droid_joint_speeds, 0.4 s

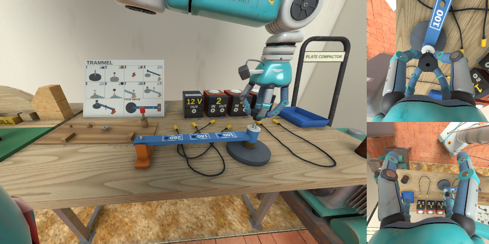R joints 96 66 -53 96 111 -116 -31, 422 -268 415, 0 0 -100, 0 100 0, 126, tips 0 -73 123, 72 0 123, 0 72 123, -72 0 123. L joints 91 27 -85 69 -83 80 162, 527 67 143, 0 0 -100, -23 97 0, 34, tips 0 24 122, 23 0 122, 0 -23 123, -24 0 122. Torso joints 506. Base. Head 36 28. Camera 150 54 278, 71 52 -47, 59 -81 0

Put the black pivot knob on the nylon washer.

[0.00, 0.00, 0.00, 0.00, 0.00, 0.00, 0.00, 0.00, 0.000, 0.000, 0.000, 0.000, 0.000, 0.000, 0.000, 0.000, 0.000, 0.000, 0.000, 0.000, -0.03, -0.02, -0.02, -0.01, -0.02, -0.03, 0.00, 0.85, 0.000, 0.000, 0.000, 0.000, 0.000, 0.000, 0.000, 0.000, 0.000, 0.000, 0.000, 0.000, 0.000, 0.000, 0.000, 0.000, 0.00, 0.00]
